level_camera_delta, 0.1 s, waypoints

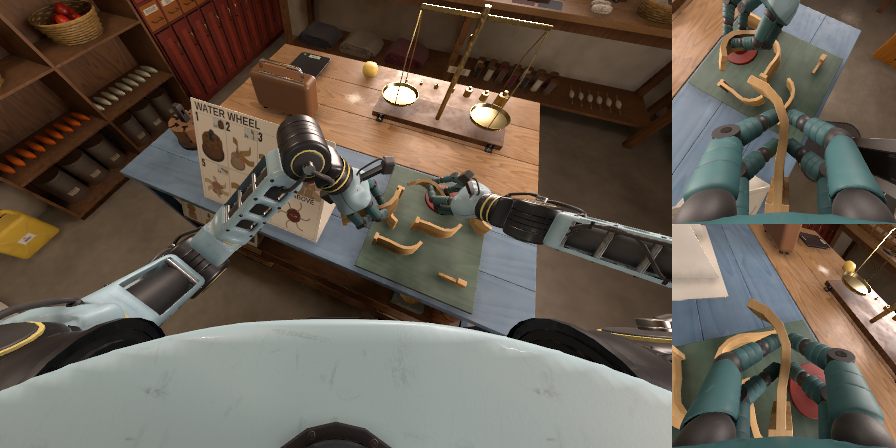R 259 476 350, -40 57 72, 72 -30 63, 3, tips 19 -9 130, 19 10 131, -19 9 130, -19 -10 131. L 80 405 244, 57 82 5, 9 0 -100, 3, tips 19 9 131, 19 -11 131, -19 -11 131, -19 8 130. Base. Camera 633, 0 89 46, 100 0 0

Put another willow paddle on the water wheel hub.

R467488556495514505497t500521488i500466477m500467478r500533477 L500500500500500500497t499477487i501535476m501535476r501469479 B500500500
